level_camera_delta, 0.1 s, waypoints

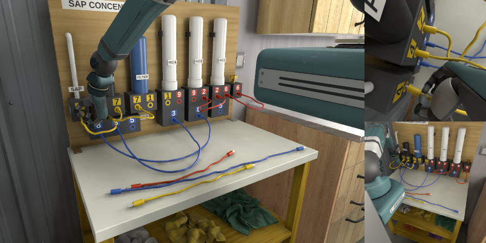R -345 257 780, -85 52 9, 52 82 23, 0, tips 18 32 106, 20 51 108, 7 44 74. Camera 404, 0 32 95, 100 -1 0

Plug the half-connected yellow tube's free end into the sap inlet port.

R492497512500501501499t501508497i501494496m500500497
